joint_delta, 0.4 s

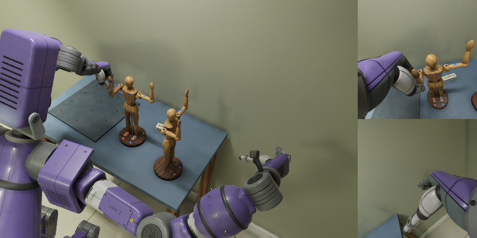R joints 131 111 -48 62 108 -80 29, 311 -695 359, 67 47 -57, 57 -82 0, 96, tips 15 -12 123, 21 106 124, 4 106 125, -13 107 122. L joints 153 12 -74 107 79 -94 104, 462 -115 310, 4 -31 -95, -100 -5 -2, 4, tips 16 -33 124, 16 -60 126, 7 -45 63, -10 -43 56. Torso joints 230. Base. Camera -340 -616 1094, 68 19 -71, 33 -94 6

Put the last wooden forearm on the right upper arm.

Ri500500500r500500500 L494502497509495503503504t500503500i500497500m500500500r500500500 B500500500
